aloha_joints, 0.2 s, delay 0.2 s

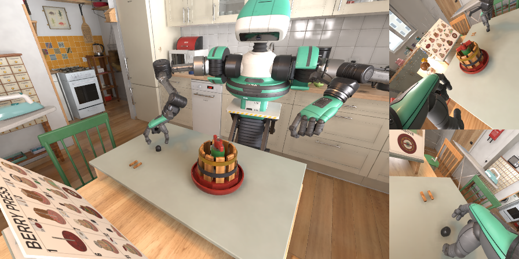R joints 92 69 -103 117 49 -96 121, 448 -352 162, 0 -1 -100, 36 -93 1, 66, tips 15 7 124, 23 87 125, 6 88 125, -10 40 66, -22 39 60. L joints 73 81 -59 125 94 -63 -2, 427 222 299, 0 0 -100, -71 70 0, 31, tips 16 -16 107, 16 -79 108, 6 -44 74, -10 -40 66, -22 -39 60. Torso joints 280. Base. Camera 1035 132 595, -80 -39 -45, -43 90 -3
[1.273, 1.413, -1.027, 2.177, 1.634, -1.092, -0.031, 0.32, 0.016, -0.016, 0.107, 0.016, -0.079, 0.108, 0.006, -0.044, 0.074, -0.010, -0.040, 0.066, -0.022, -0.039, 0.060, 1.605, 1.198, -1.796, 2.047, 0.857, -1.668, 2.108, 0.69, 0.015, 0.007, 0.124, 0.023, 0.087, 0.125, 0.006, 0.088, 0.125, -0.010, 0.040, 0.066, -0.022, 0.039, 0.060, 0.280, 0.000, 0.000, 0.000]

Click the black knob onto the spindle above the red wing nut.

[1.272, 1.413, -1.027, 2.177, 1.634, -1.092, -0.031, 0.32, 0.016, -0.015, 0.107, 0.016, -0.079, 0.107, 0.006, -0.044, 0.073, -0.010, -0.040, 0.066, -0.021, -0.039, 0.059, 1.593, 1.194, -1.800, 2.039, 0.848, -1.657, 2.114, 0.31, 0.017, 0.037, 0.120, 0.023, 0.068, 0.124, 0.006, 0.070, 0.123, -0.010, 0.040, 0.064, -0.021, 0.040, 0.058, 0.280, 0.000, 0.000, 0.000]
